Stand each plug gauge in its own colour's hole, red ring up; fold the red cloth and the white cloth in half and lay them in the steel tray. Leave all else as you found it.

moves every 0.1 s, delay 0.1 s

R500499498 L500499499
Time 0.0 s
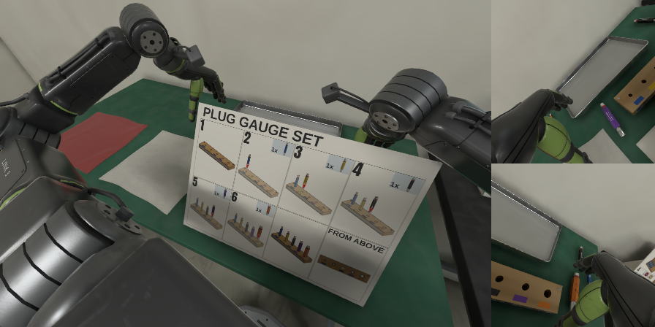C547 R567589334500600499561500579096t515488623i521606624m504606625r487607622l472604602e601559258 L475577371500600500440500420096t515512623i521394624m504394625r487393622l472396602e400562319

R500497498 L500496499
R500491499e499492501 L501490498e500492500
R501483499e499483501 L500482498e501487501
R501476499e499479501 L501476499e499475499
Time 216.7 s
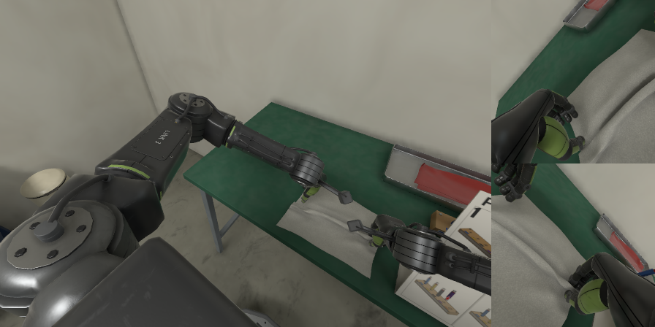C547 R592647308507600499548498588000t516540623i521554625m504555625r488550622l472552610e618561234 L553642346491600500433494426033t515477624i521429625m504429625r487429622l472427609e468568344

Rt500507498i500495498r500499500 L515502516497499503500
L509506511e514502497
L504509506499500500500
L504507505
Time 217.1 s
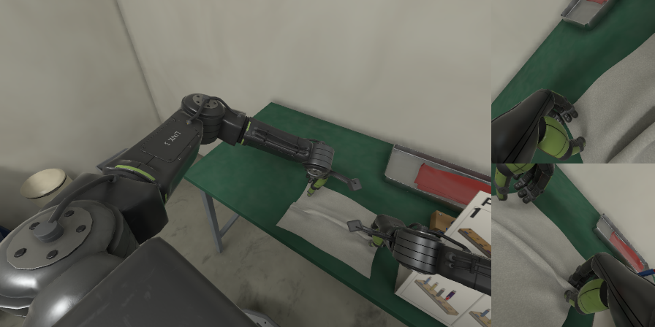C547 R591647308507600499548498588000t516540623i521554625m505555625r487550622l472551610e618561234 L558644353487599496434488426034t515478624i521429625m504429625r487429622l472426609e475568343

L505505506
L507502507501500500500
L508502508i500495501
L509501509i501493502m500498501
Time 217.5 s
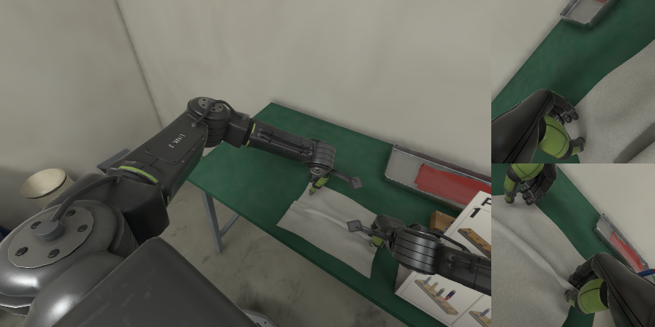C547 R592647308507600499548498588000t516540623i521554625m505555625r488549622l472551610e618561234 L562646356487599496434488426031t515478624i521434624m504430625r487429622l472426609e478569342

L509501510i501491502m500497501
L508501510i501490502
L507502509i500489502m500497501
L506502507i500489502
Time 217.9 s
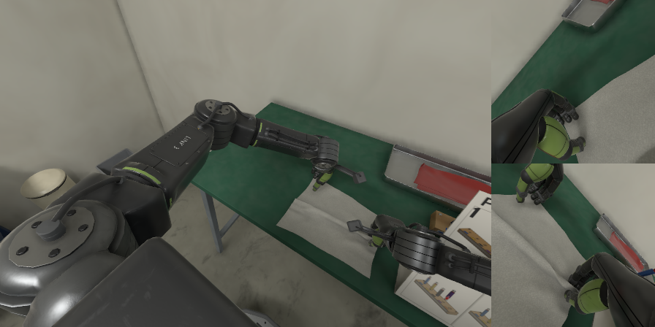C547 R592647308507600499548498588000t516540623i521554625m505555625r488549622l472551610e618561234 L566645360487599496434488426031t515478624i521434625m504430625r487429622l472426609e482570341

L504502505i500488502m500497501
L502502503i501487502
Li501486502
Li501486502m500497501
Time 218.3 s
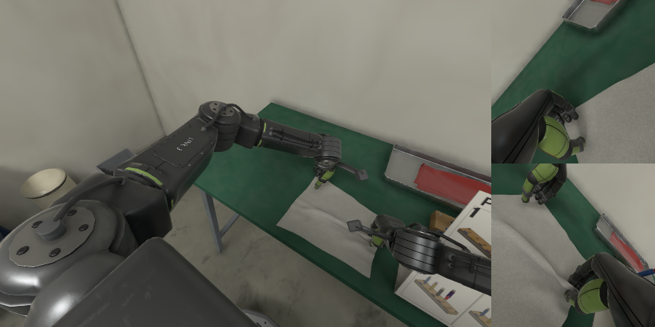C547 R592647308507600499548498588000t516540623i521554625m505555625r488549622l472551610e618561234 L568645362487599496434488426032t515478624i521433625m504429625r487429622l472426609e484571340

Li501485501
L498501500t500504500i501480501m500493500r500495500l500496500
L497495498i501479500m499492500
L494490495501500499500i500481500m499493500
L488490488502500498500i500494500m500499500r500499500e486491506
